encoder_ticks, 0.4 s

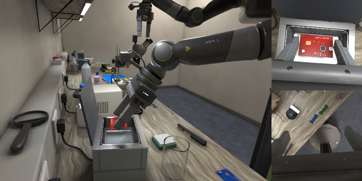R joints 62 -21 57 -4 -116 29, 595 69 1148, 0 0 -100, 0 -100 0, 110. L joints -8 46 83 27 -47 -145, 437 605 915, 48 31 -82, 54 -84 0, 69. Torso joints 905. Camera 223 974 1124, 39 -87 -29, -91 -42 4
2751,1809,2698,2003,731,2378,110,1959,2575,2992,2360,1516,396,69,905

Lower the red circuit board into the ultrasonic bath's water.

2749,1809,2702,2002,729,2378,110,2032,2514,2831,2395,1535,283,63,905
